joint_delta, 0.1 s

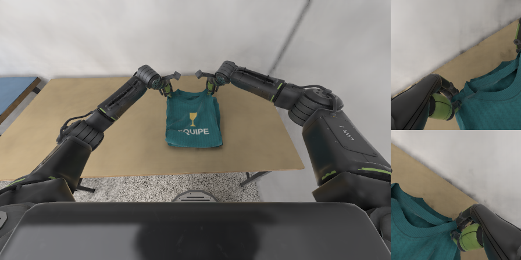R joints 76 22 -85 71 53 -55 55, 647 -72 134, -1 12 -99, 100 8 0, 0, tips 17 45 121, 21 60 125, 4 59 125, -13 55 122, -28 57 109. L joints 56 27 -53 81 35 -69 48, 628 136 135, 2 -15 -99, -100 -4 -1, 0, tips 17 -46 122, 22 -60 126, 4 -56 124, -12 -52 122, -28 -54 109. Torso joints 473. Base. Head 0 57. Camera 95 1 627, 54 0 -84, 0 -100 0

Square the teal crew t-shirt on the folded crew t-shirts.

R499504503496494510501501t501515493i499486495m500495498r500500500l500500500 L518491486477508511489500t501483492i498517494m501503499r500500500l500500500 T499 B500500500 E500500
